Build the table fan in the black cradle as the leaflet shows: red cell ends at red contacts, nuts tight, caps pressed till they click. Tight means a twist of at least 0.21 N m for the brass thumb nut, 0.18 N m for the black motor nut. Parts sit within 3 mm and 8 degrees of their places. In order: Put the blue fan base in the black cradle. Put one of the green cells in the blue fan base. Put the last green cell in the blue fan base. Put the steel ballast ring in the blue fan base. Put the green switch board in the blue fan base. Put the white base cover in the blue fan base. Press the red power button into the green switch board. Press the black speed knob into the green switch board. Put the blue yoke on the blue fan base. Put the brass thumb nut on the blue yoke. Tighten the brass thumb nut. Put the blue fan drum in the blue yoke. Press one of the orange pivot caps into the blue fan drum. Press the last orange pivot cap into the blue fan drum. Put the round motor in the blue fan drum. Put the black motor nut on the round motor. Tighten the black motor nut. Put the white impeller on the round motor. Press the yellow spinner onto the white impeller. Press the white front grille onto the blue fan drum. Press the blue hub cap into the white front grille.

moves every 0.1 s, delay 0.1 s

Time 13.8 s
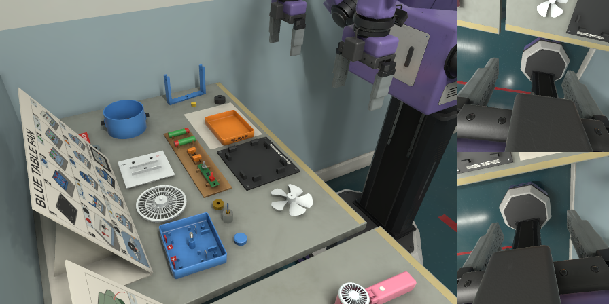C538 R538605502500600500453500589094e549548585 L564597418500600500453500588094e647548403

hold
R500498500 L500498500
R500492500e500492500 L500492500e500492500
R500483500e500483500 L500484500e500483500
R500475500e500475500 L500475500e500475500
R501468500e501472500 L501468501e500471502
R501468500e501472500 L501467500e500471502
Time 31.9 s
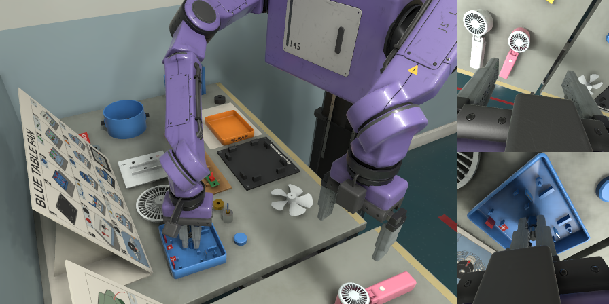C538 R480665379500600500600500495013e481572454 L549621349500600500436500577094e595506386

R496466515500499500500
R492469531500498500500e471464526
R488476547500496499500e464464537
R485482557500496499500
R484486562501495499500
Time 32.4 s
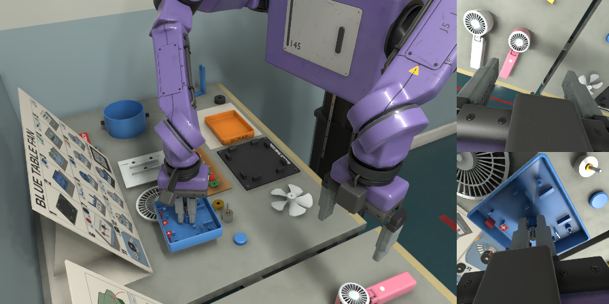C538 R476653392499600499600501498013e469557466 L549621349500600500436500577094e595506386

R485489561501495499500
R488491552
R491493541501497500500
R495496525501498500500
R497498512
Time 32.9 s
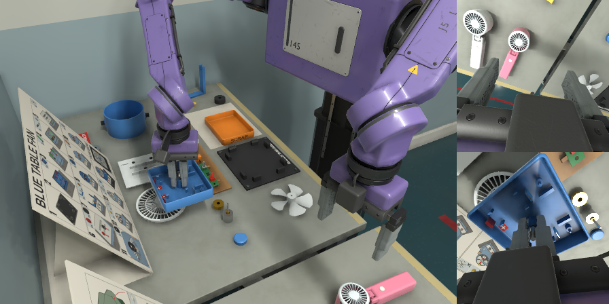C538 R471649412500600499600500504013e461547481 L549621349500600500436500577094e595506386

hold
hold
hold
hold
B497500500
B488500500
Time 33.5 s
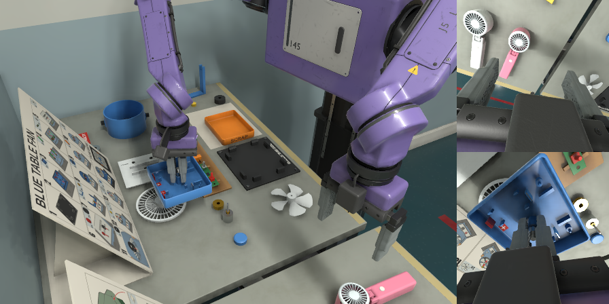C538 R471649413500600500600500504013e461547482 L549621349500600500436500577094e595506386

B475500500
B463500500
B453500500
B444500500
B439500500
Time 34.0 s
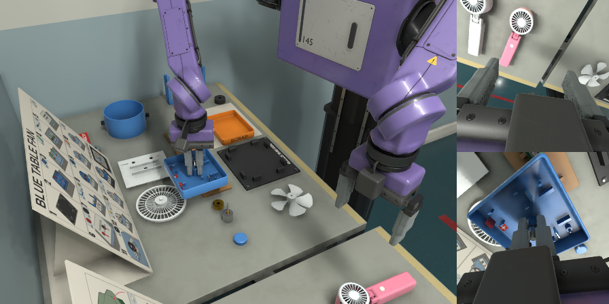C538 R485649425500600500600500504013e477547496 L563621360500600500436500577094e611506399

B437500499
B437500499
B440500500
B447500500
B456500500
